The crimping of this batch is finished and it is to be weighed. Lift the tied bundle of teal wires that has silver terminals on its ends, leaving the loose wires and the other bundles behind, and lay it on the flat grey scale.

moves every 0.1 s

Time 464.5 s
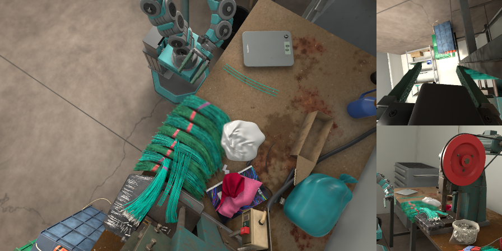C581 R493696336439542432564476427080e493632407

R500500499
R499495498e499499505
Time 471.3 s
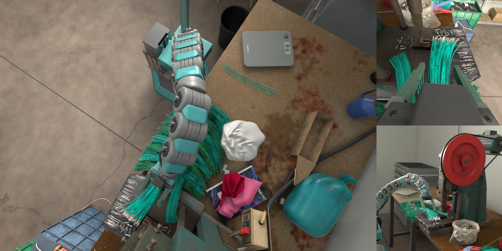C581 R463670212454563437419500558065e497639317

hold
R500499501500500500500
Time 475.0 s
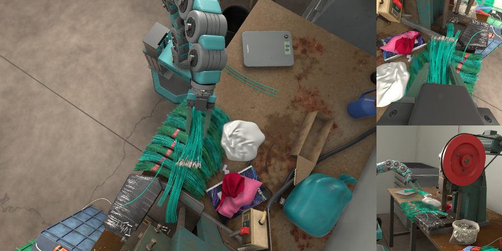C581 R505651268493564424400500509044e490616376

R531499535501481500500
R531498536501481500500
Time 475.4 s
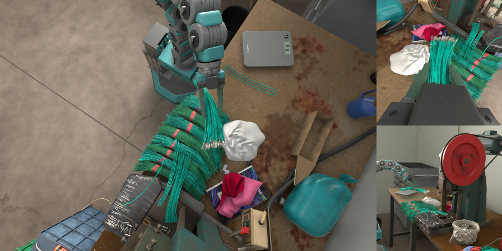C581 R519651284515564425402499481044e479617387

R531500536501481500500
R531500536501481500500
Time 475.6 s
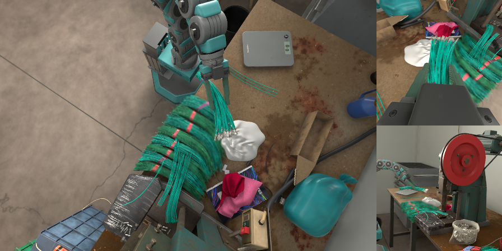C581 R526651292525565428406500467044e474618390

R531503537501481500500
R531504537501481500500
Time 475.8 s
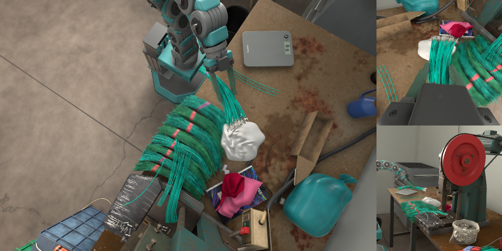C581 R533652301535565433411500454044e470619392

R531503537501480500500
R531504537501480500500
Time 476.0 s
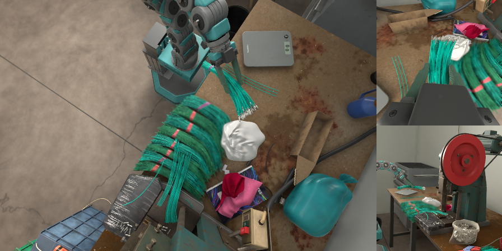C581 R539653309545566439419500441044e466621393

R531505537501481500500
R530505537500481500500e487508489
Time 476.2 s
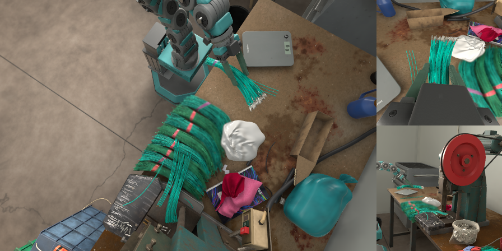C581 R546654318553566446429500430044e463622392

R530507537500480500500
R530508538501480500500
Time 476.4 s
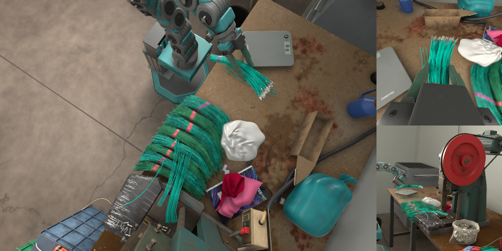C581 R552657326560566455440500420044e460625389

R531509538501481500500
R531510539500481500500
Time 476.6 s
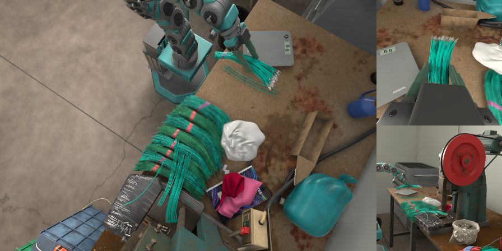C581 R559659335566566464452500412044e459626386

R532511542500483500500
R532512543500486500500
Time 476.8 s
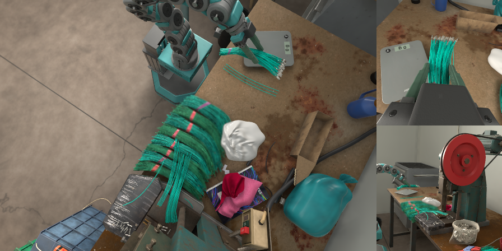C581 R566662345569566472463499407044e460627385

R530514540501489500500
R527512535501492500500
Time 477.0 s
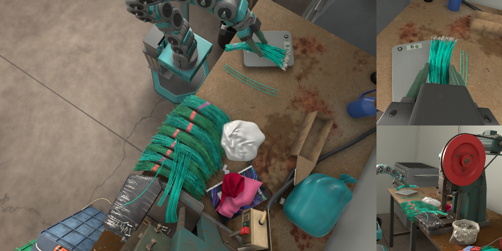C581 R572665353571566477469500405044e463627385

R520508525
R512506517
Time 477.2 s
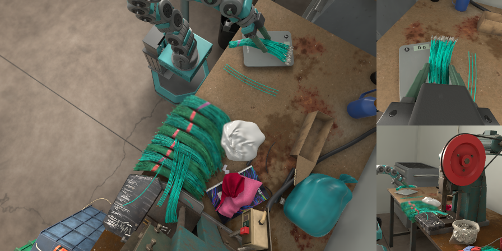C581 R576667358571567478471500404044e466626387

R506502508
hold
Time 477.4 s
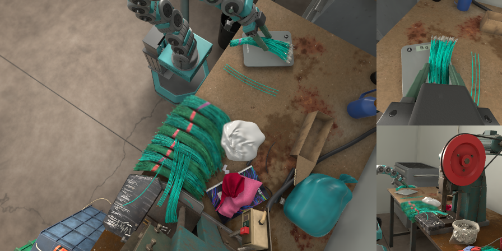C581 R577668360571567478471500404044e467626388

hold
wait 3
R500499499
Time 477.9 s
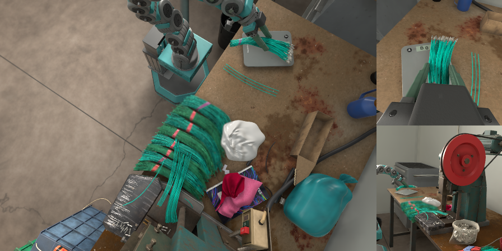C581 R577668360571567479471500404044e468626388

R500499498
R500499498500500499500
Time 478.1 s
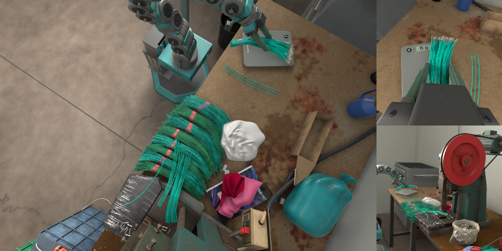C581 R577668359572566479471500404044e468626388

hold
hold
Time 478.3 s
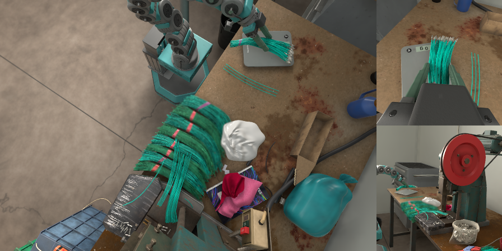C581 R577668359572566479471500404044e467626388

R503504504
R506510508
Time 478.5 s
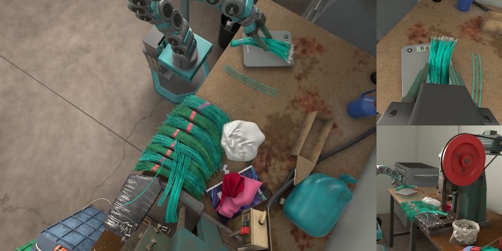C581 R578669361572566479471500404044e468626388

R508517510
R509520511500499500500
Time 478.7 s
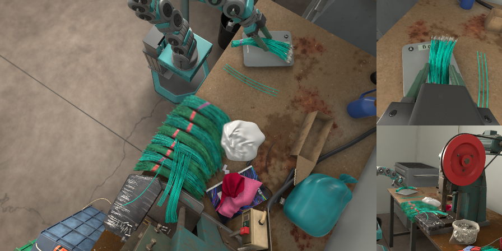C581 R580674363572566478471500404044e469627390

R507520508
R503518505
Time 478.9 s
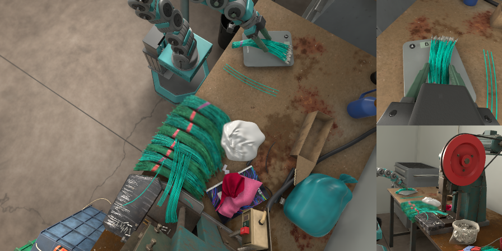C581 R582679365572566479472500404044e471627391

R501511502
R500508500500500500520
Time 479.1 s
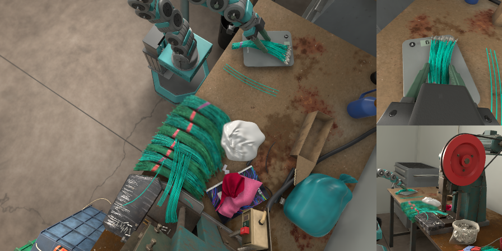C581 R582681365572566479472500404044e472628392

R499505499
hold
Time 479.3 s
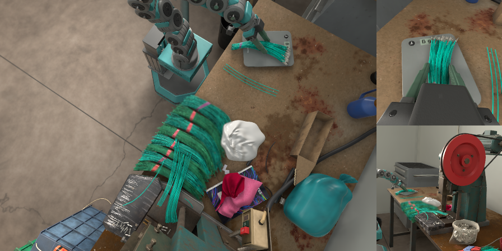C581 R582681365572566479472500404046e472628392

hold
R500501500
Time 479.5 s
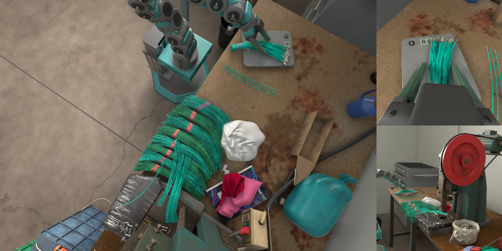C581 R582681365572566479472500404063e472628392

hold
R500499499500500500516
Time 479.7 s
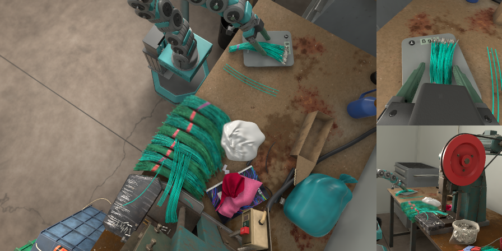C581 R582682365572566479472500404068e472629392

R499493500
R497486501
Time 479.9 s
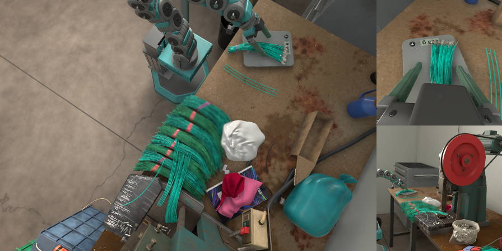C581 R581679365572566479472500404080e471628392

R493478501e491496495
R488471502e487494497
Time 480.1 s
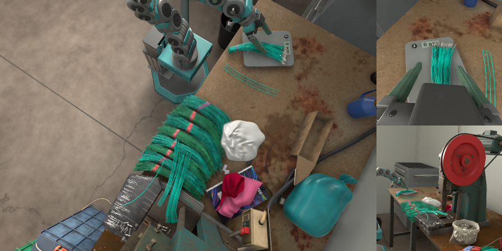C581 R579674366572566479472500404080e469627391

R480468505
R474469507
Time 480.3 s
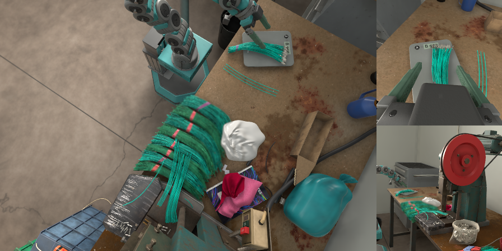C581 R574667367572566479472500404080e465626392

R474475507
R477480506
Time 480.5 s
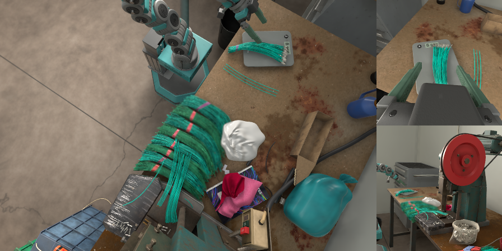C581 R568661369572566479472500404080e459626393

R482487505
R489491503
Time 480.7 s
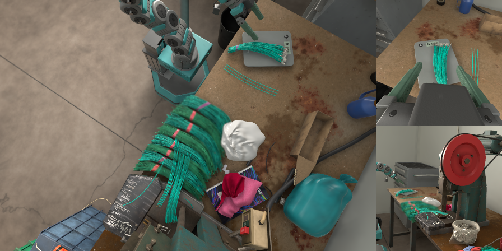C581 R564658370573565479472500404080e455626394

R495496501
hold
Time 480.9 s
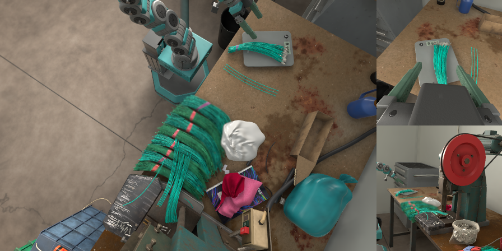C581 R563658370572566479472500404080e454626395

hold
hold
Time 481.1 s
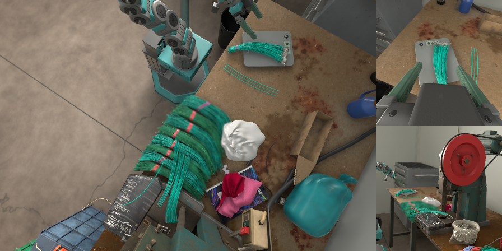C581 R564658370572566479472500404080e454626395

hold
hold
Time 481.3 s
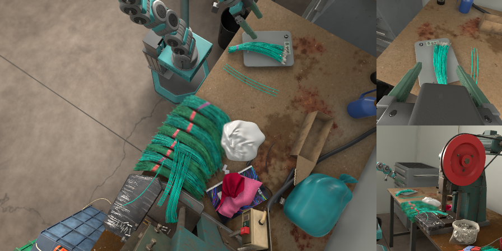C581 R564658370572566479472500404080e455626395

R501500499
hold
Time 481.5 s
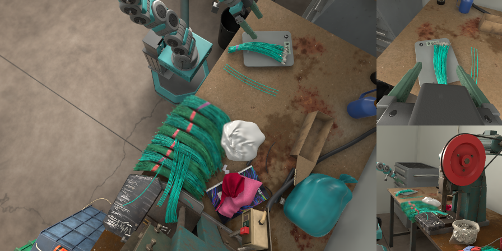C581 R564658370572566479472500404080e455626395

R501500499
hold
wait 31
done
